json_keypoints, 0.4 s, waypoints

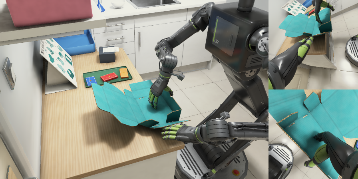R 385 -18 837, -33 -10 -94, 91 22 -34, 96, tips 16 -9 123, 21 106 124, 4 106 125, -13 107 122, -28 104 102. L 429 310 862, -6 -8 -100, -47 88 -4, 31, tips 55 -104 74, 27 -144 97, 3 -156 98, -18 -145 97, -40 -123 85. Base. Camera 802 831 1589, -23 -78 -59, -95 31 -3
{"right": {"points": [423.9, -5.8, 950.0, 331.7, -30.3, 856.9, 437.9, -5.1, 817.4], "thumb": [15.7, -9.0, 122.5], "index": [21.0, 106.3, 123.6], "middle": [3.8, 106.3, 125.5], "ring": [-12.5, 106.7, 121.6], "little": [-28.1, 104.4, 102.2]}, "left": {"points": [436.0, 320.0, 981.4, 417.4, 333.0, 860.8, 441.4, 288.0, 863.1], "thumb": [55.4, -104.0, 74.2], "index": [26.8, -143.6, 96.6], "middle": [3.1, -156.3, 97.8], "ring": [-17.6, -145.2, 97.3], "little": [-39.9, -122.5, 85.2]}, "base": [0.0, 0.0, 0.000]}

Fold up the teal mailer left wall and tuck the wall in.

{"right": {"points": [424.8, -7.5, 936.7, 327.5, -33.2, 849.3, 431.2, -8.5, 803.6], "thumb": [15.3, -8.0, 122.7], "index": [21.3, 106.5, 123.3], "middle": [5.1, 101.2, 127.1], "ring": [-12.6, 106.7, 121.6], "little": [-28.2, 104.3, 102.2]}, "left": {"points": [534.9, 344.8, 966.7, 474.1, 299.6, 870.4, 514.2, 270.0, 871.9], "thumb": [55.7, -103.9, 74.2], "index": [27.1, -143.9, 96.2], "middle": [3.9, -154.0, 101.4], "ring": [-18.2, -145.0, 97.8], "little": [-40.3, -122.5, 84.9]}, "base": [0.0, 0.1, 0.000]}
